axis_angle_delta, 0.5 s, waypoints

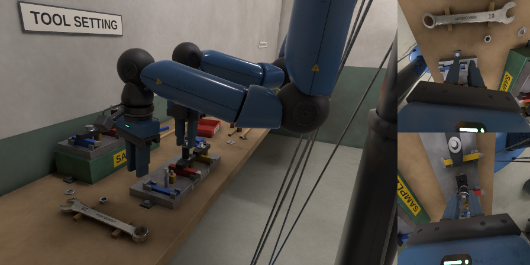R 370 130 112, 0 0 -100, -100 0 0, 25. L 401 299 100, 7 -1 -100, 96 -27 7, 23. Base. Camera 46 718 375, 41 -85 -33, -90 -44 3

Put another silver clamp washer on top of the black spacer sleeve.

right position: 0.0 0.0 0.0; rotation: 0.26 0.96 0.03 0.3; gripper: 4.0
left position: 0.0 0.0 0.0
base: 0.0 0.0 0.0
